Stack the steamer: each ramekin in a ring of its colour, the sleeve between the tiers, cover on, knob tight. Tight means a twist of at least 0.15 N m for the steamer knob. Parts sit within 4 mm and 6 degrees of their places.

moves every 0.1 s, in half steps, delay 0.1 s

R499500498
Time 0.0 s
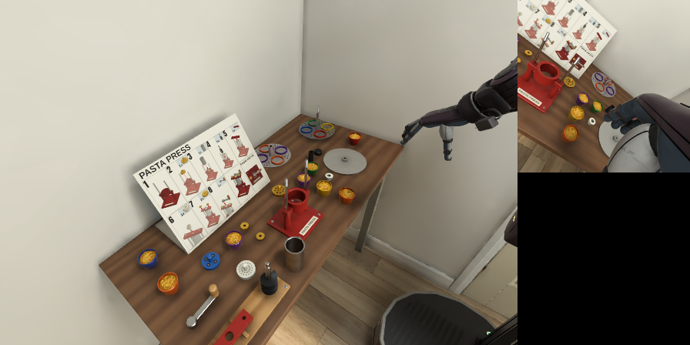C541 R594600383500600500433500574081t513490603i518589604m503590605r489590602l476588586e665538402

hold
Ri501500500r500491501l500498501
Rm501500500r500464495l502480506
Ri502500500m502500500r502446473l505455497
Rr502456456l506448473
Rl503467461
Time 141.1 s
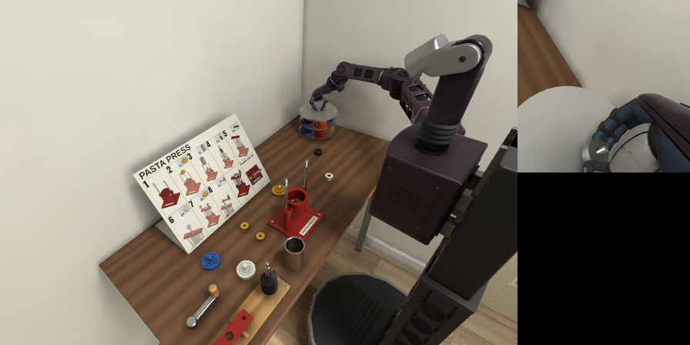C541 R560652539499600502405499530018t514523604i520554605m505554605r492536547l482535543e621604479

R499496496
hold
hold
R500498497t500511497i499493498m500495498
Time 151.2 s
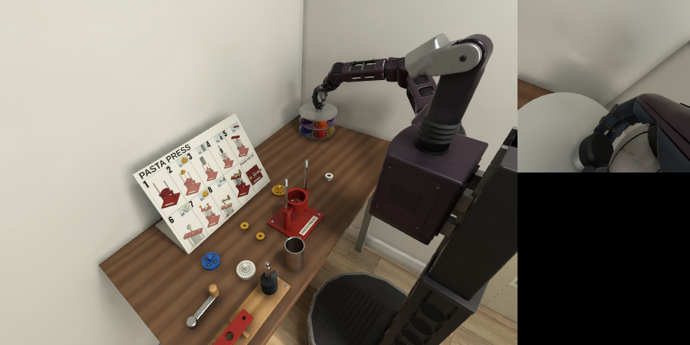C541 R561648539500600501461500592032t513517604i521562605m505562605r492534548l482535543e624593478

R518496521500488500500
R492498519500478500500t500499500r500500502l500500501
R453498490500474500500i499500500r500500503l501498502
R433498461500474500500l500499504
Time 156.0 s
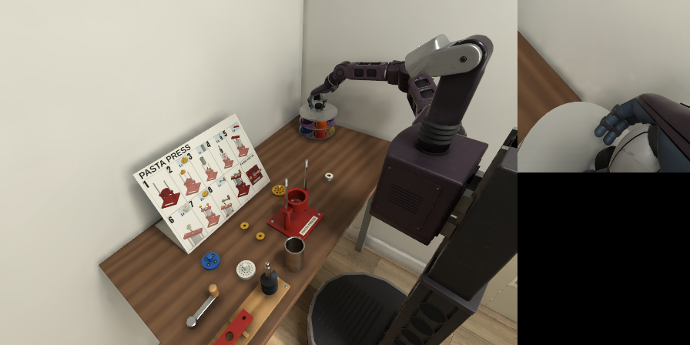C541 R559649534500600501416500554035t513516605i520562605m506565606r492534556l482533550e627597478

R527502552
R501500524
R489496506i499496500
Ri500499500
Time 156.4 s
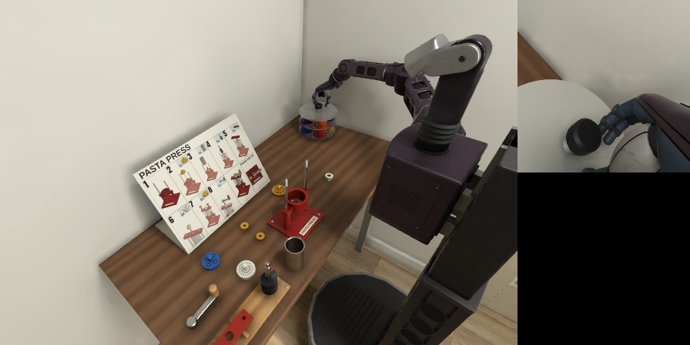C541 R563649544500600500416500554033t513516605i520562605m505563605r492534556l482533550e622600479

R498498497
Ri500501500
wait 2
R499498496
hold
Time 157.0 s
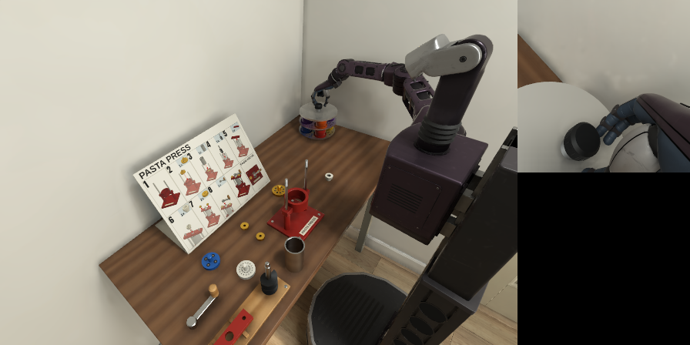C541 R562649543500600500416500554034t513516605i520563605m505562605r492534556l482533550e622600479

hold
hold
R491498504
R479498506
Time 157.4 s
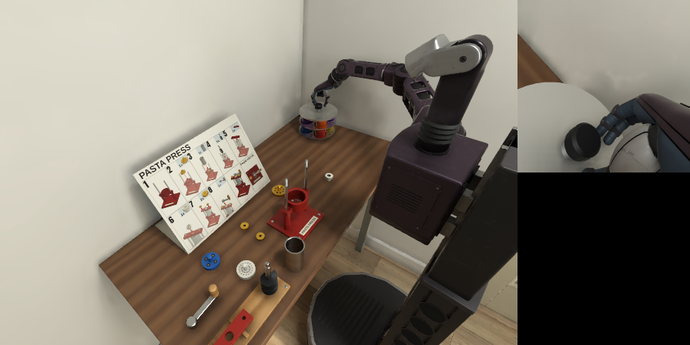C541 R562649544500600500416500554034t513516605i520563605m505562605r492534556l482533550e621600479

R464498472
R459498436e526478495
R485496434t506503500e544478492
R521498462t507507500e550490490
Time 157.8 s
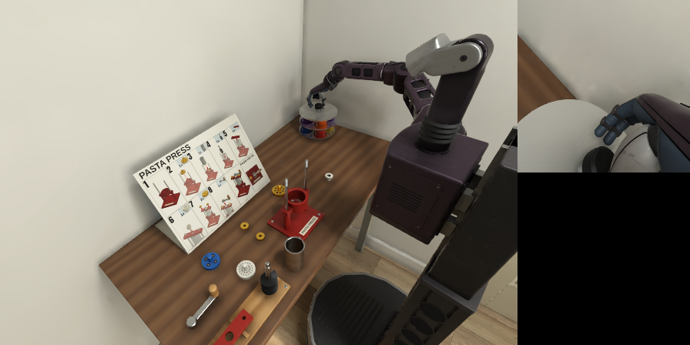C541 R557648534500600501416500554035t512515605i520563605m505562605r492534556l482533550e624597478

R547500512t502502500e528508497
R549500556e489520506
R517502560t499500500e454516509
R481502534i499494500m499495499
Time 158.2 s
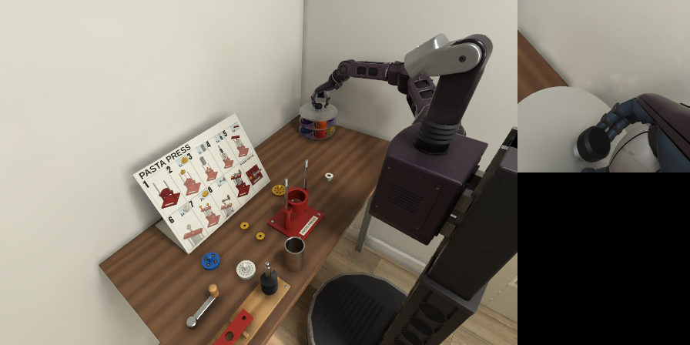C541 R563649543500600500416500554035t513516605i520565605m505563605r492534556l482533550e623599479

R453496480m500499500
R450496437i500499500
R485496434
R523498460t506507500
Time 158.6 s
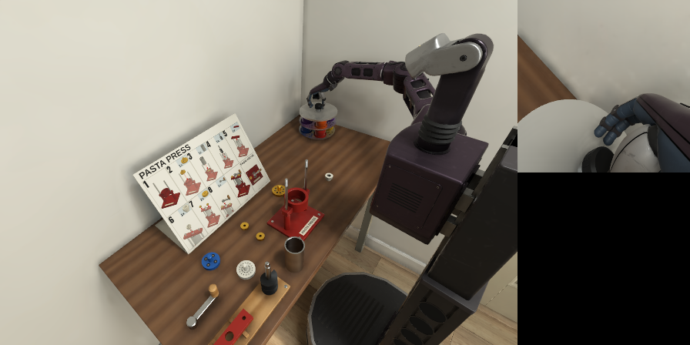C541 R556649535500600501416500554036t511514605i520562606m505562605r492534556l482533550e624597478

R548500514t502503500
R548500557t500501500
R519502561e453510508
R481502534m499495499
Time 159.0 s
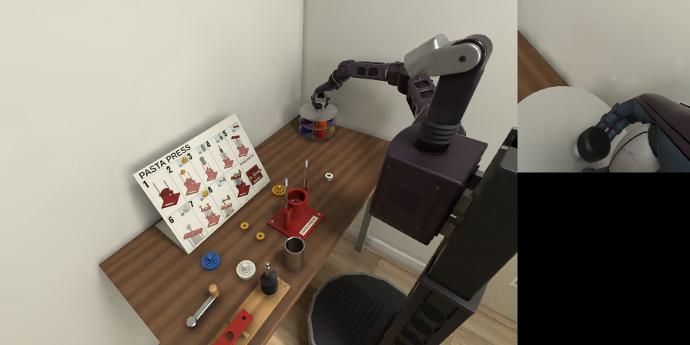C541 R563649543500600500416500554035t513516605i520565606m505563606r492534556l482533550e623599479

R453496480m500499500
R450498437
R485496434
R521496462t506507500
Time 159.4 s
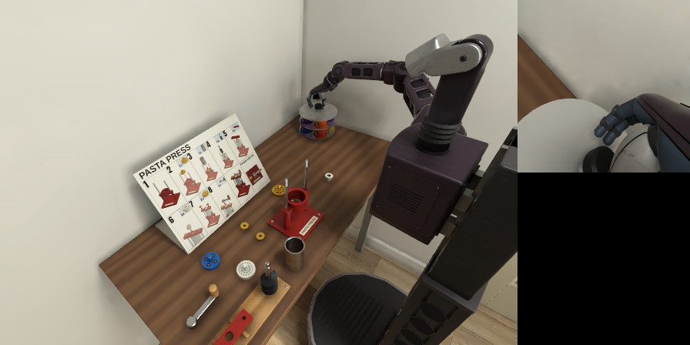C541 R557649534501600501416500554035t512515605i520562605m505562605r492534556l482533550e624596478

R546500515t502502500
R548500557
R519502561
R481502534m499495499
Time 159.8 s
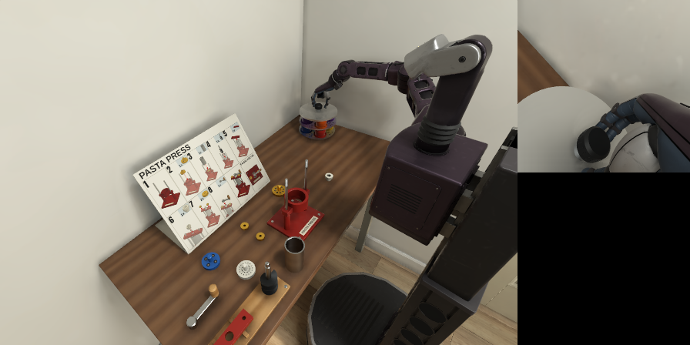C541 R563649543500600500416500554035t513516605i520565606m506563606r492534556l482533550e623599479

R453498480m500499500e476488501
R452498436e518470494
R485496434m500501500
R520496460t507507500
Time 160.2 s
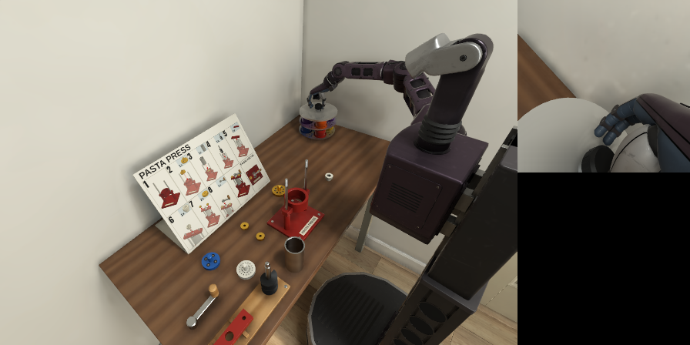C541 R556649535500600501416500554036t511514605i520562605m505562606r492534556l482533550e624595478

R547500512t502502500
R549500556t500501500
R520502563m498495499
R483502538t499500500m499494499
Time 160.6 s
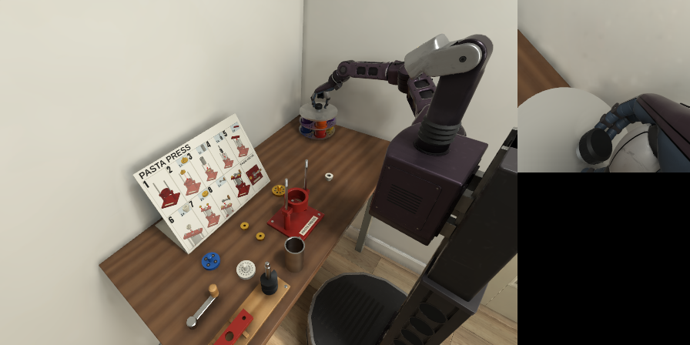C541 R562650544500600500416500554034t513516605i520564606m505563605r492534556l482533550e623598479

R454498482m500499500
R450496437e515472494
R483494435t505502500
R520496460t509507500
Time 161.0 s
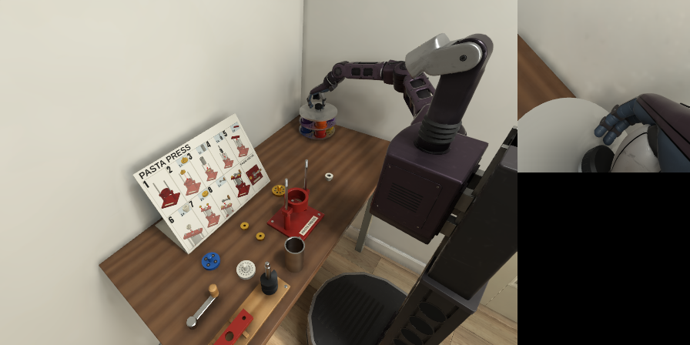C541 R556649535500600501416500554036t511514605i520562605m505563605r492534556l482533550e624595478

R547500512t503503500
R548500551t500501500
R516502535m498494499
R482502499t499506500i498498500m499498499
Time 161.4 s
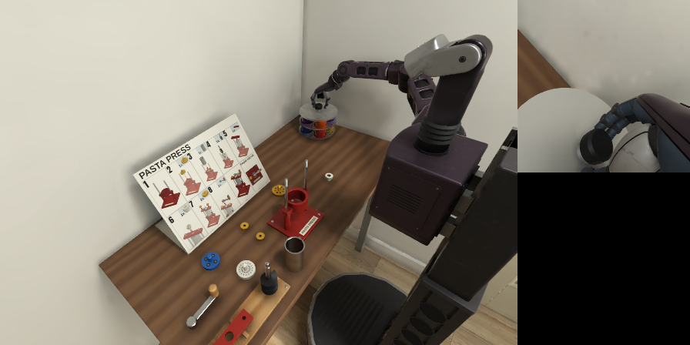C541 R562649540500600500415500553036t513516605i521567606m506564606r492534556l482533550e625597478

R476498485t500505499i499498499m500498499
R489496488501502502500t501514497i499494499m500492498r500500498l501500499
Rt503524492i499488497m500486496l501500498
R499498498500502500500t504532487i498484496m499483494r500500497
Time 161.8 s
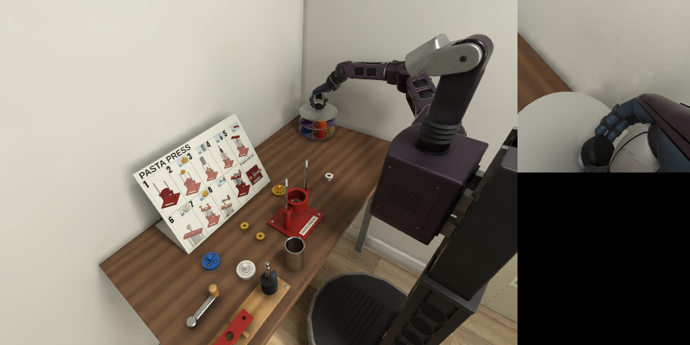C541 R560649539500600500416499555027t512521604i520561605m505561605r492534554l482533549e624597478

Rl501500498
R498496497t504532487m499483494r500500498l501500498
Rr500500498
Rt505532486r500500498l500500498
Rr500500498l500500498
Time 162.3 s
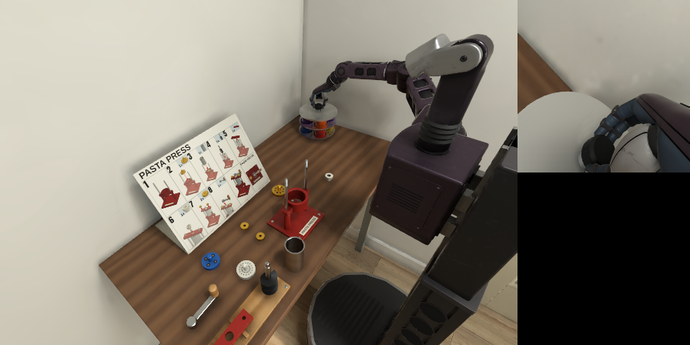C541 R560649539500600500416500555026t511521604i519559604m504560605r492534550l483533546e624597478

hold
Rr500500498l500500498
R496496498500510500500
R496496498500524500500
R497496500500532500500t506532486r500501498l500501499
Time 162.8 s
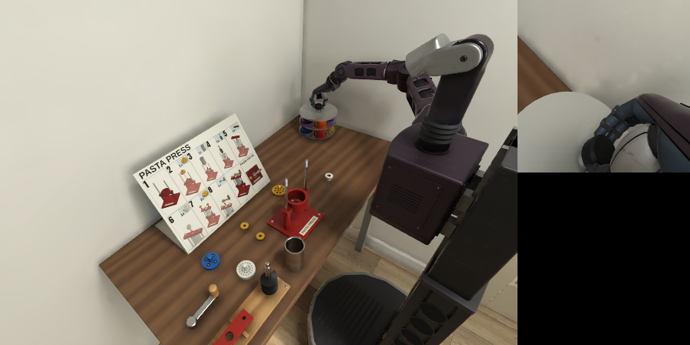C541 R560649538500600500421500561026t510521604i519559604m504560605r492534549l482533544e624596478

R497496500501538502500e506496498
R497496500501540502500
R498496501500540500500e497496500
R498496501502530499500t510532486r499501499l500501499
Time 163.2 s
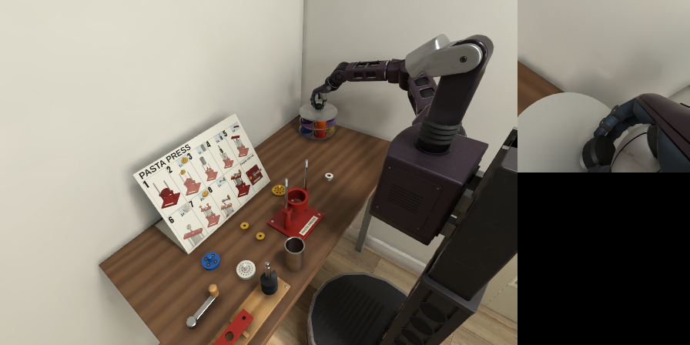C541 R559649538500600500441500581025t507522604i520559604m505561605r492535547l482534543e625594478

R500496500502520499500
R500498497500500500500t513532486
hold
hold
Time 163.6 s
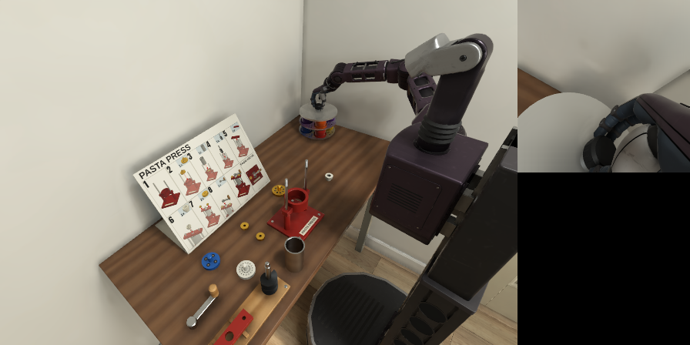C541 R559649538500600500444500583025t507522604i520559604m505561605r491535547l482535542e625594478

hold
Rt513532486m499482493r500501500
Rt513531487i498489497m499483493
Rt507516496i499495499m500491497
Rt499500500i500501500m501500500r500499500
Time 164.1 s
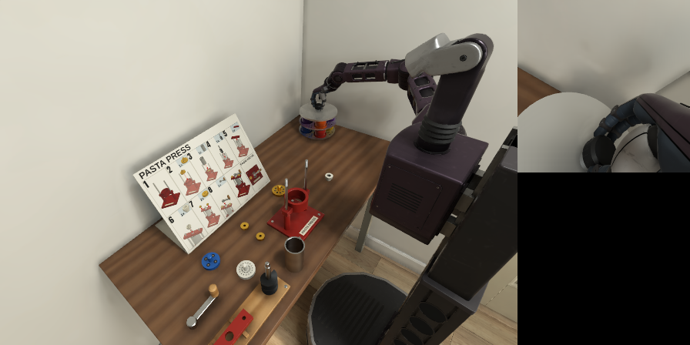C541 R559649538500600500444500583026t508522604i520559604m505561605r491536547l482535542e625594478

Rt499498500i500502500m500502500
Rt500496500i500504500m500504500
Rt503491500i500508501m500506500r500500501l500499502
Rt505491500i500508501r500499503l500498504
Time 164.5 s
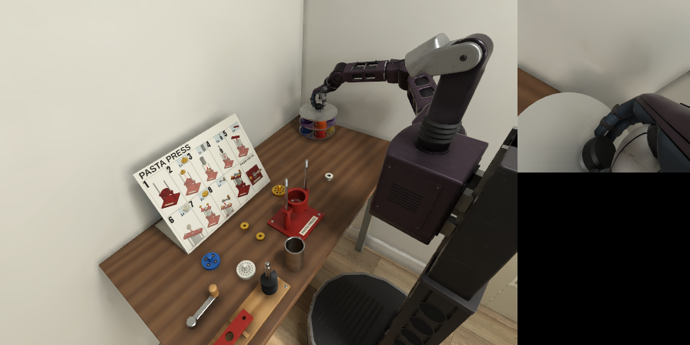C541 R559649538500600500444500583039t508515604i520566605m505567605r491535547l482534543e625594478

Rt504495500i500503500m500501500r500499506l500499503
Rt503500500i500498500m500498500l501499505
R499484498
R500460497t501499500i500501500m500501500r500499502
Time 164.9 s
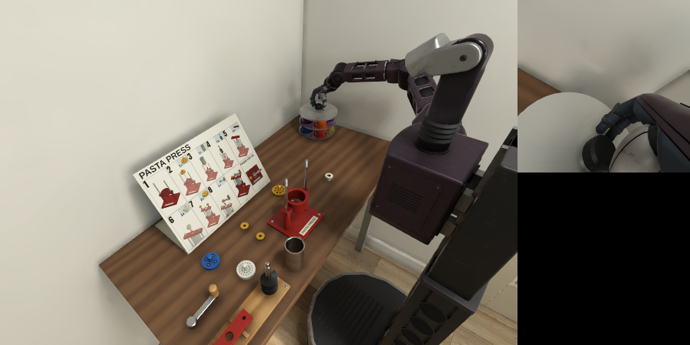C541 R559647539500600500444500583040t512513604i520566605m505566605r492534553l482533549e625594478

R498434491t501490500i500510500m500510500r500500502
R497414482l500500501
R499414466l500500501e518460487
R507426442r500500501e535466484
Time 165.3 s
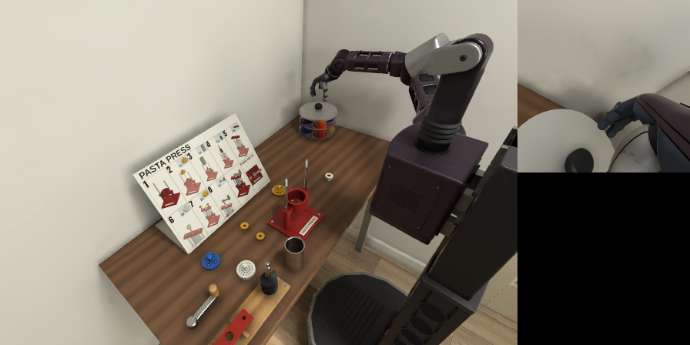C541 R559632535500600500444500583059t513504604i520575605m505575605r492534555l482533550e627587476

R515440424t500499500
R523452415
R520468427
R511488454
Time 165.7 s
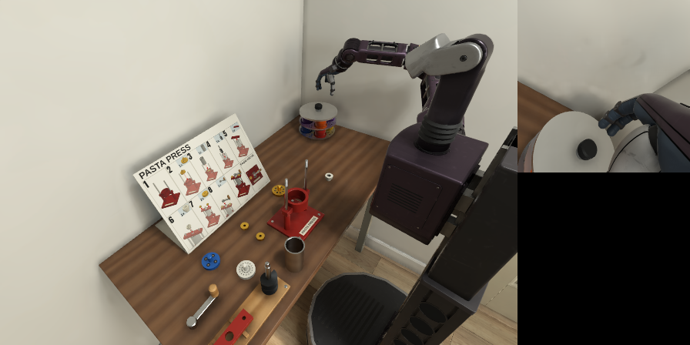C541 R563622519500600501445499583061t512503604i520576605m505576605r492534555l482533550e638585472

R503500478
hold
hold
hold
hold
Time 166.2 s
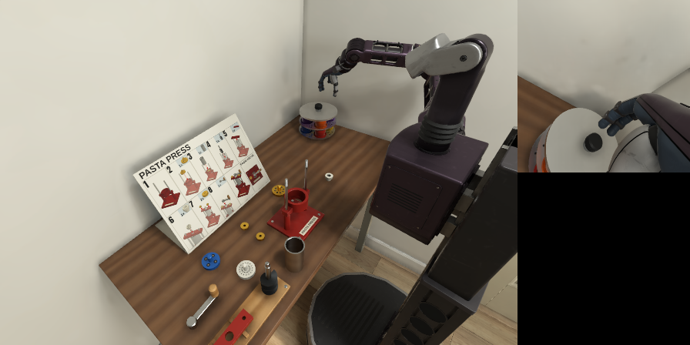C541 R564622516500600500444500583060t512503604i520576605m505576605r492534555l482533550e639585472

hold
R499502498
hold
hold
hold
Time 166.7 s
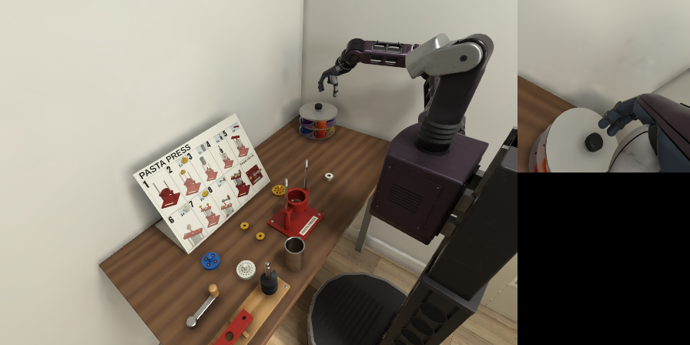C541 R564622517500600500444500583060t512503604i520576605m505576605r492534555l482533550e639585472

hold
hold
hold
hold
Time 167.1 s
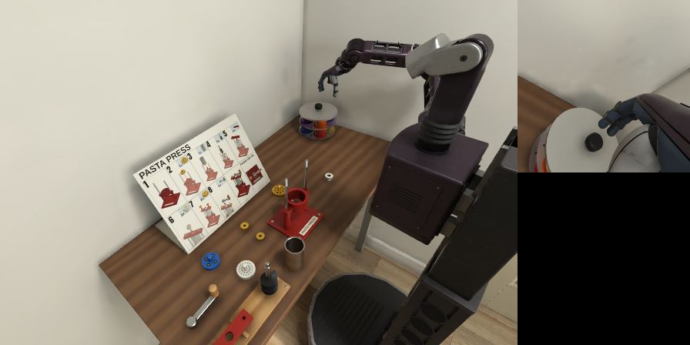C541 R564622517500600500444500583060t512503604i520576605m505576605r492534555l482533550e639585472

hold
hold
hold
hold
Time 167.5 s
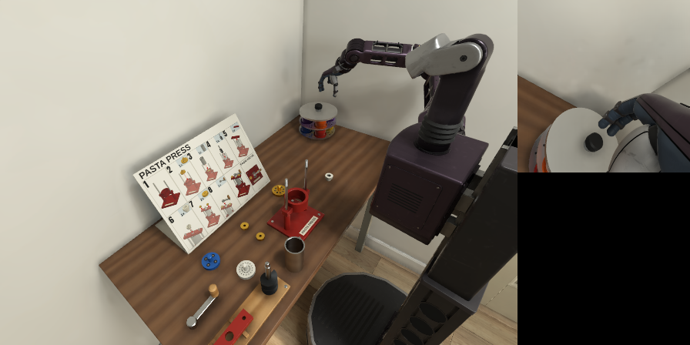C541 R564622517500600500444500583060t512503604i520576605m505576605r492534555l482533550e639585472

done
